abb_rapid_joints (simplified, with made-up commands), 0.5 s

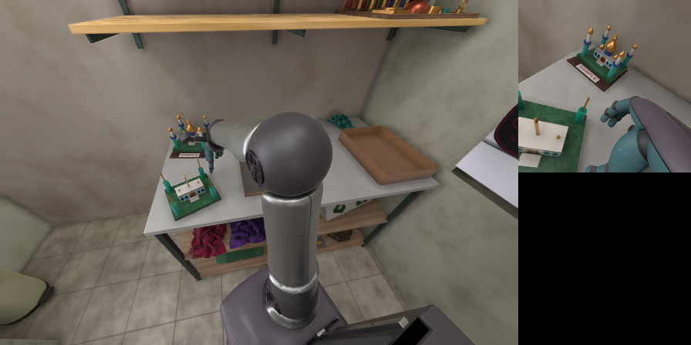R joints -4 13 -4 101 9 29 10, 577 43 987, 1 22 -97, 98 -19 -3, 66, tips 15 6 125, 23 87 126, 6 87 126, -10 40 66, -21 39 60. Torso joints 577. Base. Camera 13 115 1466, 62 -33 -71, -47 -88 0
MoveAbsJ [-4.3,13.2,-4.3,101.1,8.9,28.9,9.6], v10, fine, tool0;
g_MoveTo 65.8;
Set_thumb [14.8,6.1,124.6];
Set_index [23.3,86.8,125.8];
Set_middle [5.9,87.2,125.7];
Set_ring [-9.6,40.4,65.8];
Set_little [-21.5,39.5,59.6];
Set_torso [577.3];
Set_base [0.0,0.0,0.0];

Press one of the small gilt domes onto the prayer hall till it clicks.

MoveAbsJ [-14.8,18.4,-24.2,106.9,-13.2,22.5,39.3], v300, fine, tool0;
g_MoveTo 65.9;
Set_index [23.3,86.6,125.8];
Set_middle [5.9,87.7,125.6];
Set_ring [-9.7,40.4,65.8];
Set_little [-21.8,39.6,59.1];
Set_base [0.0,0.2,0.0];
